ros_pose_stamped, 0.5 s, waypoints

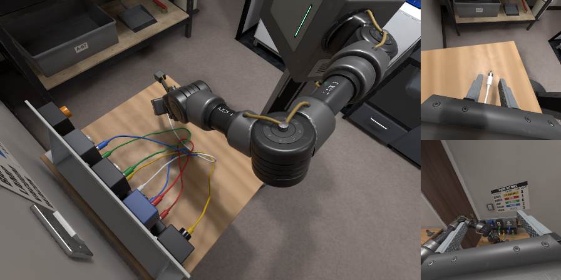R 410 -43 544, 57 82 -7, 81 -58 -8, 110. L 536 107 59, 11 -63 -77, -98 -18 0, 34. Base. Camera 592 605 699, -23 -45 -86, -96 23 14
right_pose: {position: {x: 0.4105, y: -0.0430, z: 0.5442}, orientation: {x: -0.663, y: -0.310, z: -0.592, w: 0.339}}
right_gripper: {position: 0.1100}
left_pose: {position: {x: 0.5359, y: 0.1073, z: 0.0589}, orientation: {x: 0.723, y: -0.603, z: 0.258, w: 0.217}}
left_gripper: {position: 0.0343}
base: {forward: 0.0000, left: 0.0000, turn_left: 0.000}

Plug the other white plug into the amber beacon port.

right_pose: {position: {x: 0.4101, y: -0.0431, z: 0.5444}, orientation: {x: -0.662, y: -0.310, z: -0.592, w: 0.339}}
left_pose: {position: {x: 0.5367, y: 0.0974, z: 0.0163}, orientation: {x: 0.723, y: -0.603, z: 0.258, w: 0.217}}
left_gripper: {position: 0.0303}
base: {forward: 0.0001, left: 0.0000, turn_left: 0.000}
